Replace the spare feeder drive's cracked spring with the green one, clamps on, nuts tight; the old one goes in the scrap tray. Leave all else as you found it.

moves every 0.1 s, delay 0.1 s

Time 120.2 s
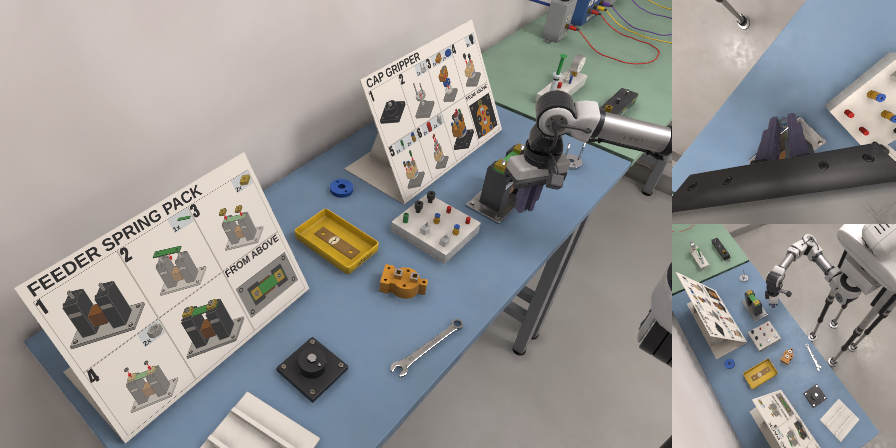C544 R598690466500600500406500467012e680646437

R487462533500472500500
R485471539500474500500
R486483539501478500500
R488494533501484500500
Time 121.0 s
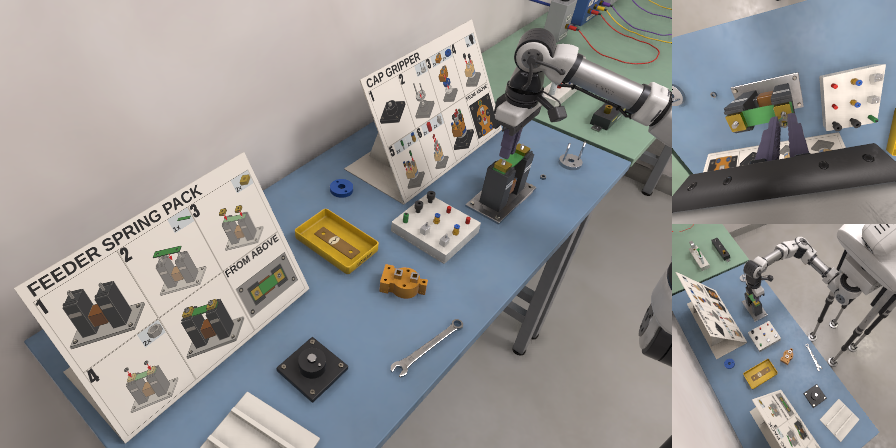C544 R590678487500600500433500426012e665645445

hold
hold
R500504500
R500508499
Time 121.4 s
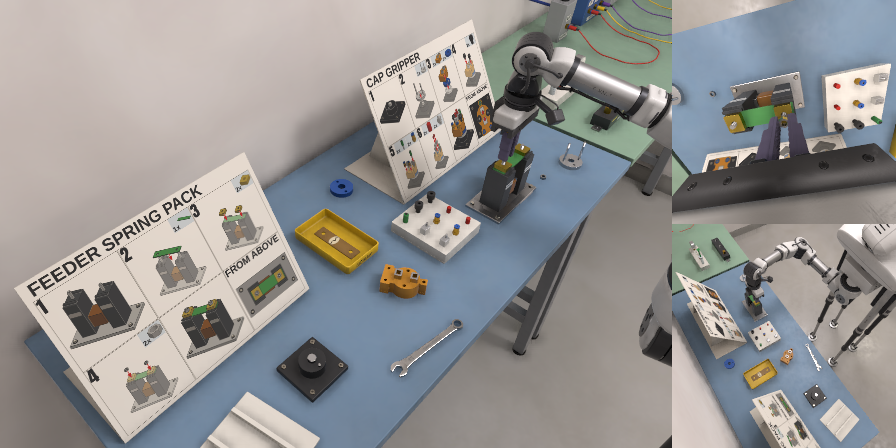C544 R590680487500600500433501426012e666645445

R501510499
R501508499
R500505500
hold
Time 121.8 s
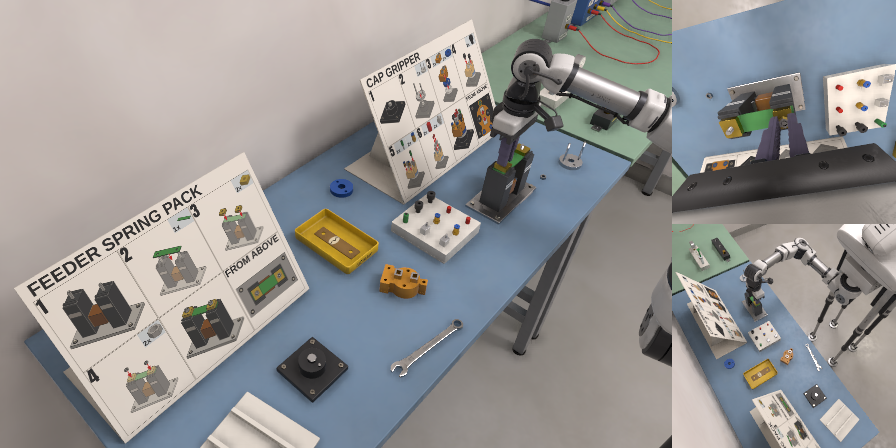C544 R590682487500600501433501426012e666647445

hold
R500501500499511500500
R500502500499524500500
R500502500500539500500
R500502500500550500500
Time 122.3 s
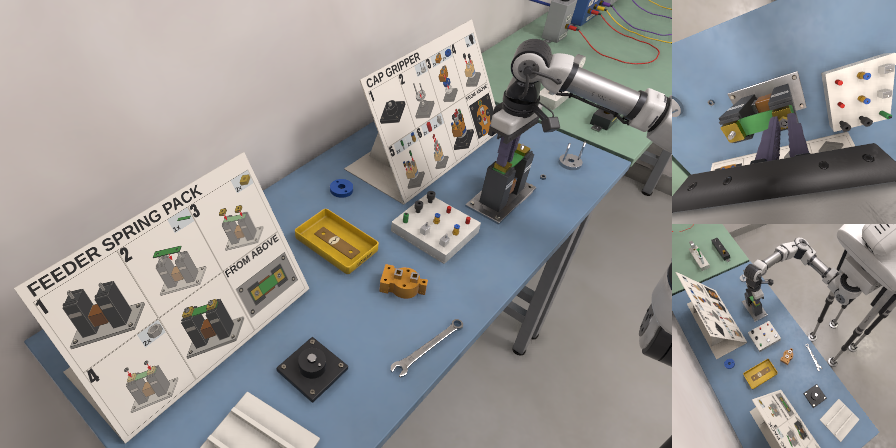C544 R590682487500600500414500448012e666645445

R500502500500557500500
R501502500499559500500
R501502500499559500500e501484493
R501502500500559500500
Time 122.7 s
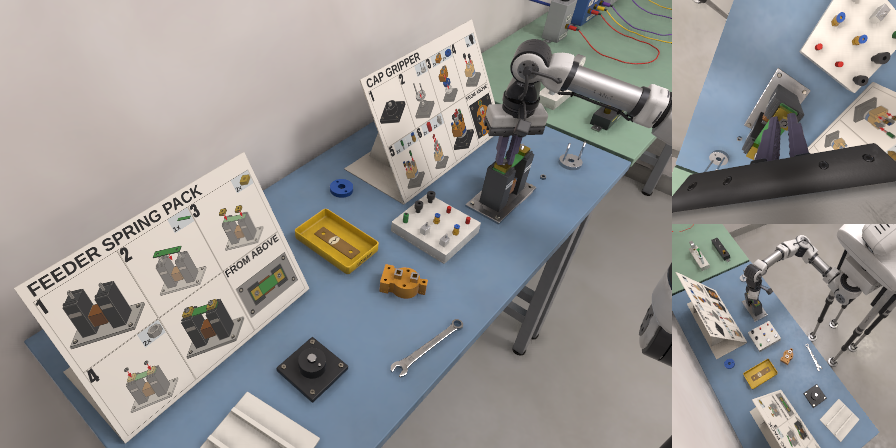C544 R590682487500600500403500525012e667640443

R501502500500560500500
R501502500500560500500
R501502500499559500500e500495498
R502502500499559499500e500498499
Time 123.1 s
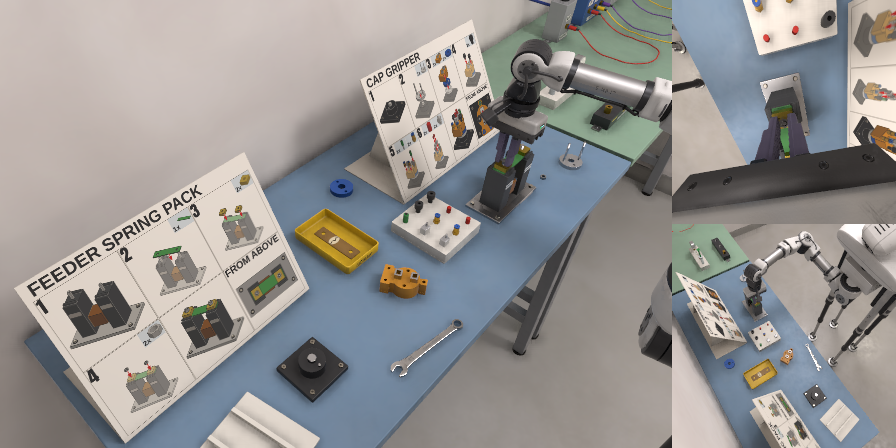C544 R590682487500600500443499582012e667634441

R502502499499559499500e501502501
R502502499499560499500e501501500
R502502499499560500500e501500500
R502502499499559500500e501503501
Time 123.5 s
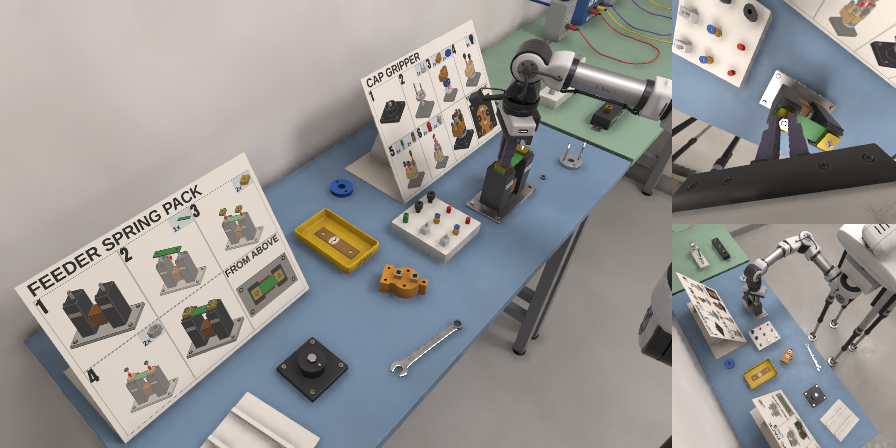C544 R590682487499600500521500598012e667635441

R502502499499559499500
R501502499499559499500e500501500
R501502498499560499500e500501500
R501502498499559499500e500500500
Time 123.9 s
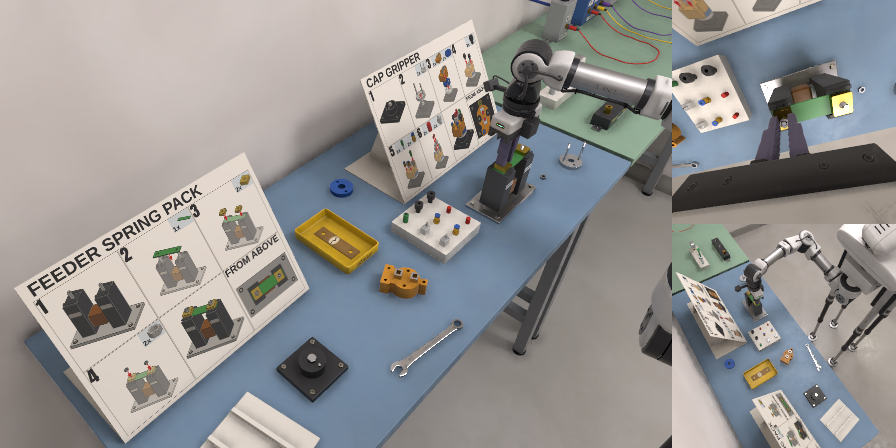C544 R590682487499600501591500542012e667635441

R501502498499559500500e500502501
R501502498499559500500
R501502498499560500500e501504501
R501502498499560500500
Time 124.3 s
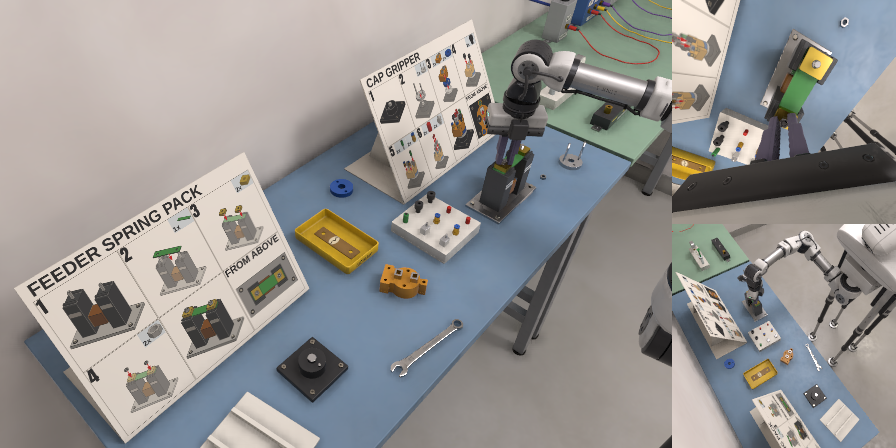C544 R590682487500600501593501463012e667634441

R500502498498559500500e500504502
R500502498498559500500e499503502
R500502499499558500500
R500502499499556500500
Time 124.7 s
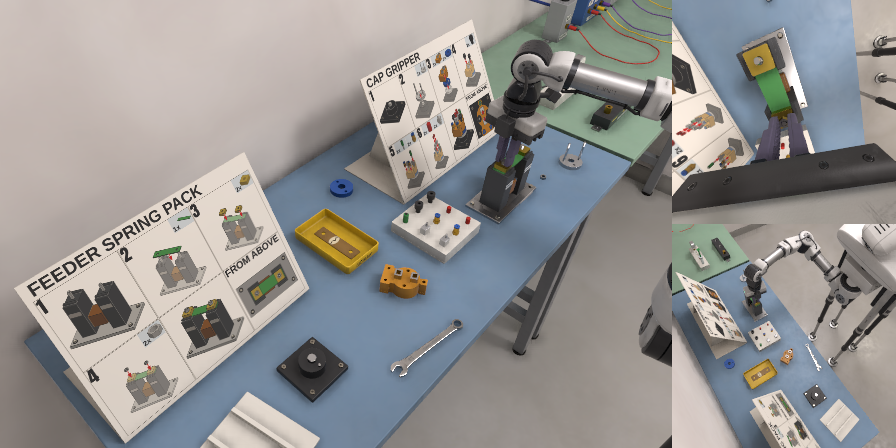C544 R590682487500600501537501407012e667634441

R500502499499546500500e499494498
R500502499499533500500e501507503
R500502499499518500500
hold
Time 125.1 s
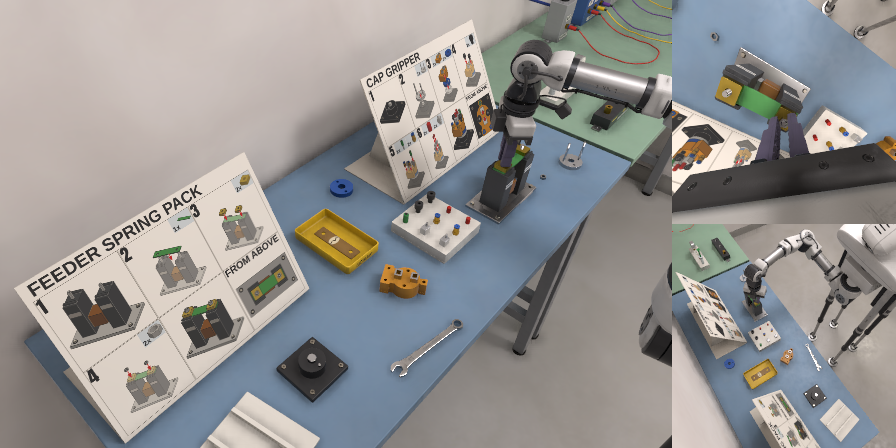C544 R590682487500600501491501400012e667634440

hold
hold
R500502499500500500514
R500502499500500500508
hold
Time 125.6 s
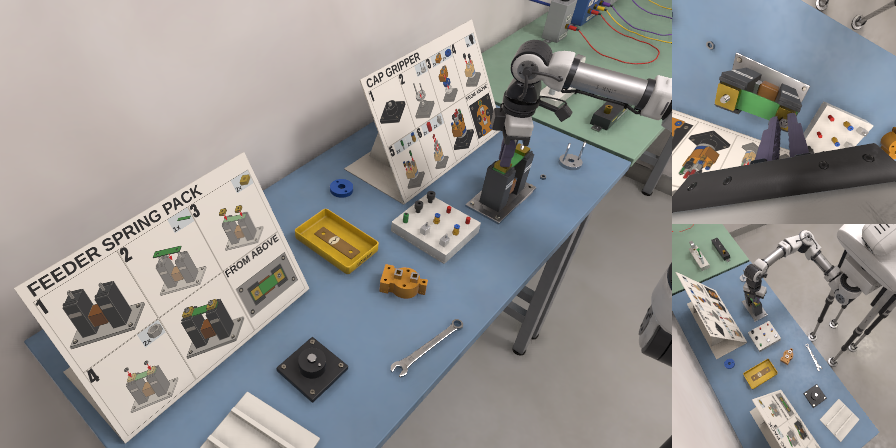C544 R590682487500600501488501401012e667634440

hold
hold
hold
R500499500500490500500
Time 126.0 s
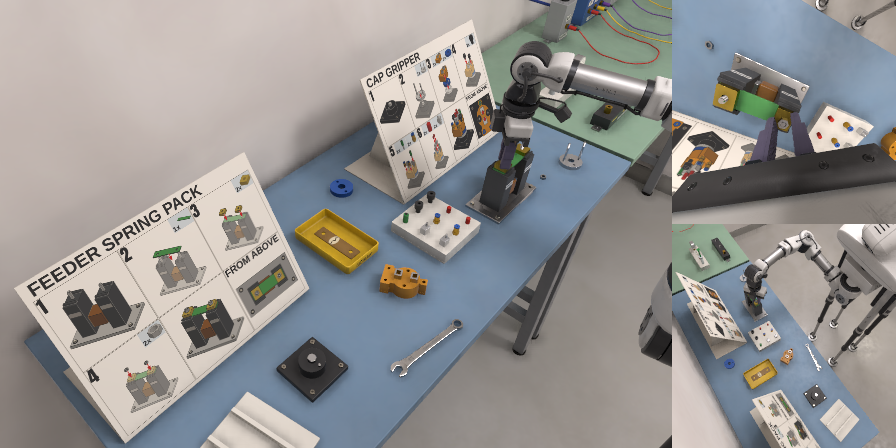C544 R590683487500600500488500401020e667634440

R500499500500473500500
R500500500500456500500e500515507
R500500500500446500500
R500500500500442500500
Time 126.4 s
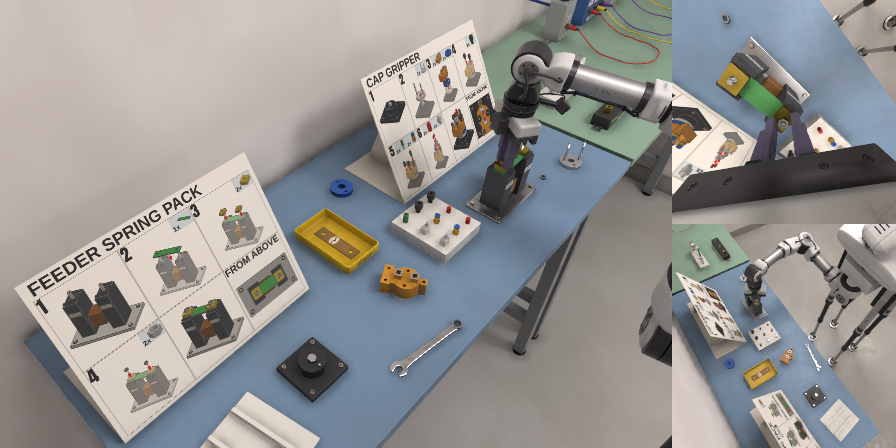C544 R590682487500600500549500413020e667639442

R500500500500441500500
R499500500500440500500
R500500500501440500500
R500500500501440500500e501502500
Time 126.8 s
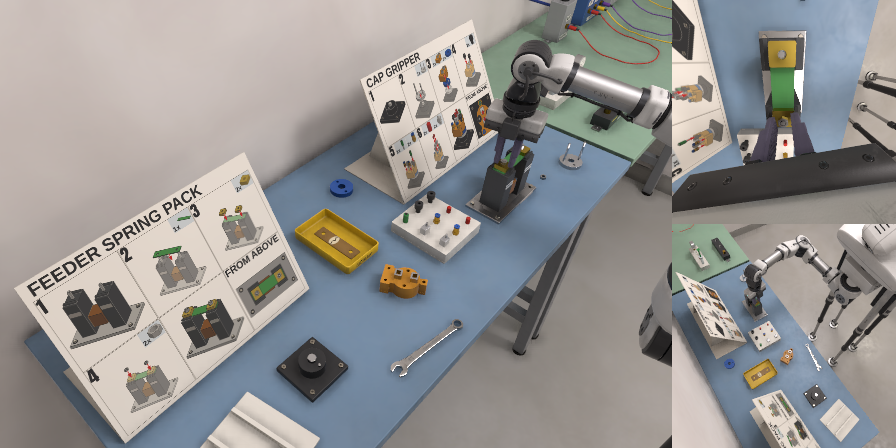C544 R590683487500600500594500467020e667644444

R500500500501441500500
R500500500500441500500e499502501
R500500500500440500500e500497499
R500500500500440500500
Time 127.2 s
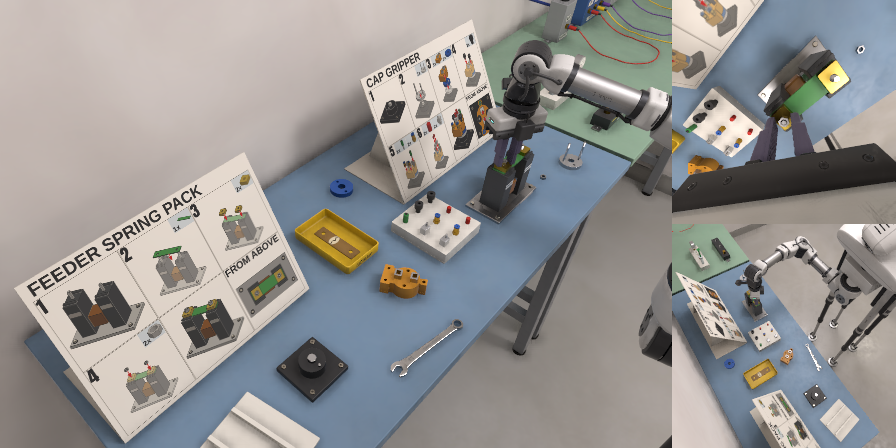C544 R590683487500600500588500547020e667644444

R500499500501440500500e500503501
R500500500500440500500e500498499
R500501500500440500500
R500500500500440500500e500503501
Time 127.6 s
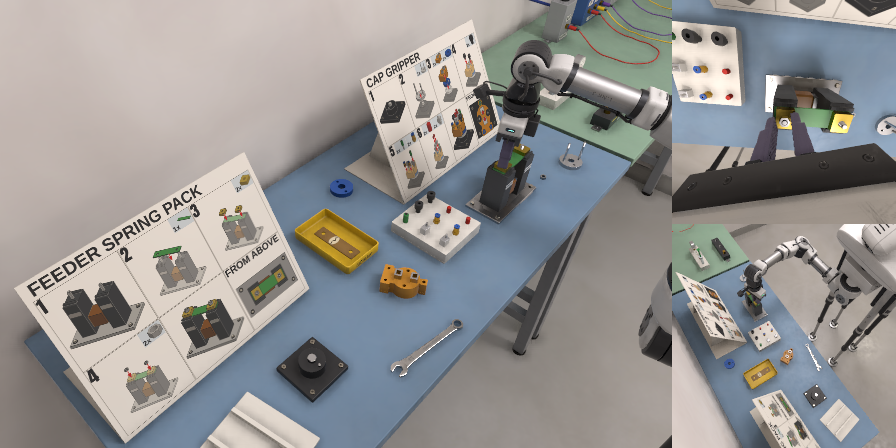C544 R590682487500600500524500597020e667644444

R500500500500440500500e500497499
R500500501500440500500
R500500500501441500500e500503501
R500500500500440500500e501498499
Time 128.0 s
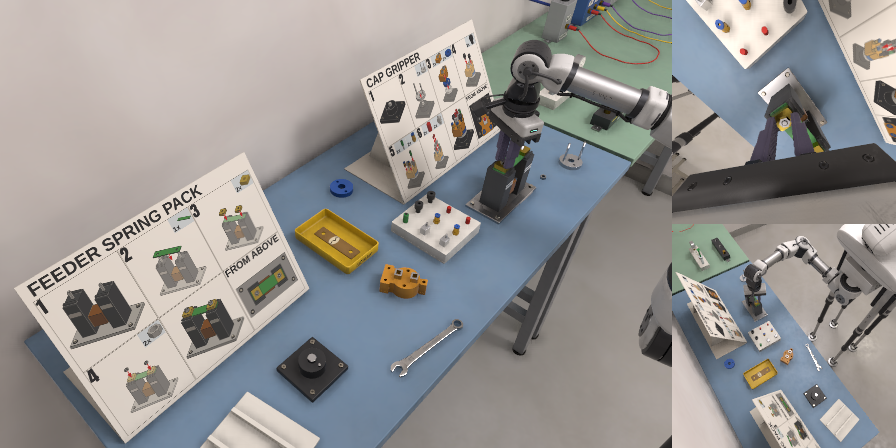C544 R590682487500600500436500577020e667645445

R500500500500440500500
R500499500500440500500e501502500
R500500500500440500500e500497499
R500500500500443500500
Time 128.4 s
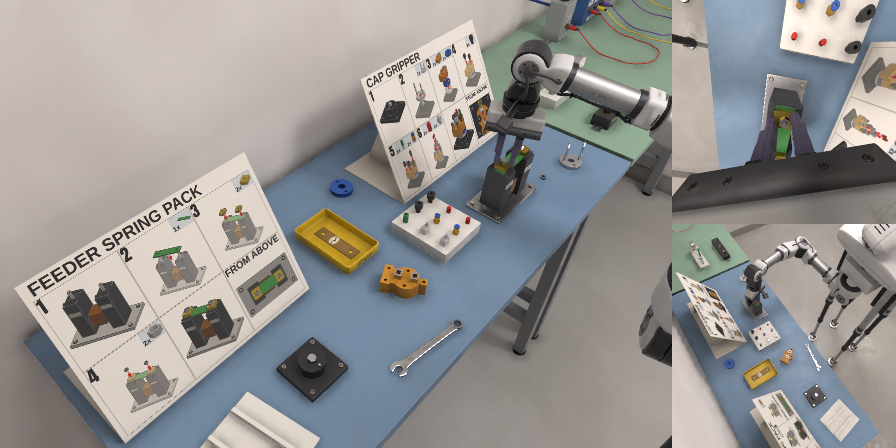C544 R590682487500600500401500515020e667644444

R500500500500448500500
R500500500500461500500
R500500500500480500500
hold
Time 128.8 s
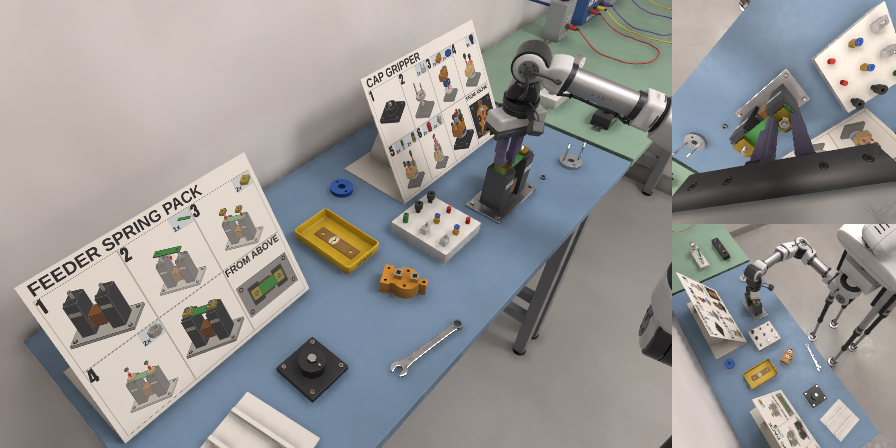C544 R590682487500600500408500461020e667646445

R500500500
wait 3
R500500500500500500480
hold
hold
